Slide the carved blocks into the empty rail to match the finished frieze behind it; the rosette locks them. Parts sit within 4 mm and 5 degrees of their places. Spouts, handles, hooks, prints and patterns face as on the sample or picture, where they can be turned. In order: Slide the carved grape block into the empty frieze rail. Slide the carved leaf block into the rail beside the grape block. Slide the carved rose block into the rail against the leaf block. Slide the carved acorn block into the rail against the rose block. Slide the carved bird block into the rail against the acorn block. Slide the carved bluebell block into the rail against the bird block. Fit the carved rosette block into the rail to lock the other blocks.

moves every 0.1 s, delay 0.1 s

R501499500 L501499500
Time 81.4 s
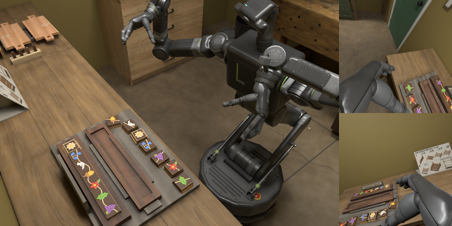C544 R464654522505557418403484482096t515488623i521606624m504606625r487607622l472604602e486706591 L547663412421560490458458580096t515512623i521394624m504394625r487393622l472396602e640640401

Rm500498500
Ri498500500m500481499r500489501l500498501
Ri496500500m500456485r500458494l502476507
Ri495500500m502444462r502436467l506446496
Rm502458456r503448447l507438468
Ri498500500m502481468r502475456l504462454
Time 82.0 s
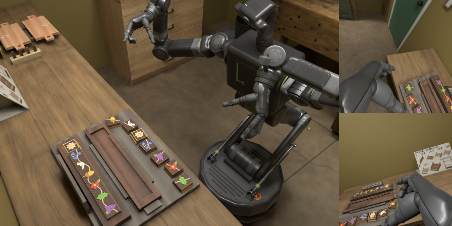C544 R464654522505557418403484482076t515488623i517605624m505553600r488551604l476564606e486706591 L547663412421560490458458580096t515512623i521394624m504394625r487393622l472396602e640640401

Rl502488462
Rm500499494l500500484
Rm500500495r500501495l501500494
R502496500l500500498e503496506 L502497500
R503490501e508487517 L502491501e495502495
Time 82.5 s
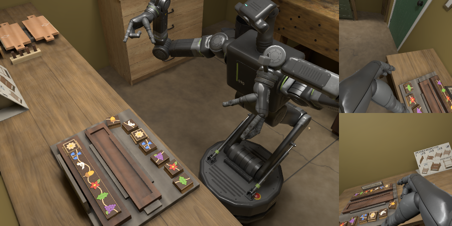C544 R464654522505557418403484482072t515488623i516605624m506543575r490539568l479539560e486706591 L547663412421560490458458580096t515512623i521394624m504394625r487393622l472396602e640640401

R503482502500500501500e513476525 L503483501500500501500e492500493
R503476502e515469526 L503477501e492496493
R503471501e515462524 L503471501499500501500e493488497
R502469500e514459522 L502469501e493485498
R501470500e513461519 L501470500e494483500
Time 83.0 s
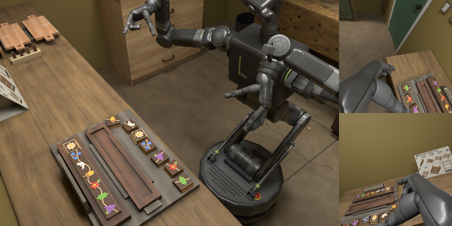C544 R465644523505557418403483482072t515488623i516605624m506543574r490540566l478539560e491694601 L548652412420560490458458581096t515512623i521394624m504394625r487393622l472396602e637638399

R500474499e511467514 L500474499e496483500
R500474499e510468512 L500475499e497482501
R500476499e509469511 L500476499e498482501
R500476499e508470511 L500477499e498483501
R500479499e507474509 L500480499e498485500
